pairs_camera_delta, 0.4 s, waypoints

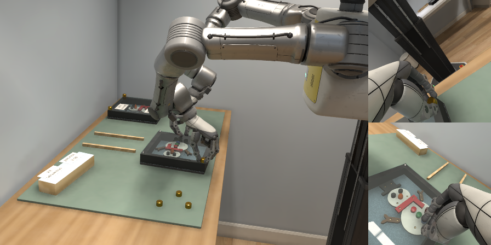R -3 40 1506, 10 98 16, -99 11 -6, 5, tips 17 40 134, 26 61 136, 7 61 136, -11 44 71. L 64 121 1314, -7 93 36, -99 -12 11, 9, tips 17 -38 134, 26 -63 135, 6 -64 135, -11 -46 60. Base. Camera 635, 6 -93 -35

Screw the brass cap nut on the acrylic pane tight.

R: position x=+2 y=+6 z=+2 rotation rx=-0.3 ry=+0.2 rz=-0.4 grip=+7 thumb thumb_x=+0 thumb_y=+0 thumb_z=+0 index index_x=+0 index_y=+0 index_z=+0 middle middle_x=+1 middle_y=+14 middle_z=+7 ring ring_x=+0 ring_y=+0 ring_z=-1 | L: position x=+2 y=+0 z=+3 rotation rx=-3.7 ry=+48.4 rz=+18.5 grip=-9 thumb thumb_x=+0 thumb_y=-18 thumb_z=-6 index index_x=-2 index_y=+10 index_z=-4 middle middle_x=+0 middle_y=+8 middle_z=-4 ring ring_x=+0 ring_y=+1 ring_z=+1 | base forward=+0 left=+0 turn_left=+0.0
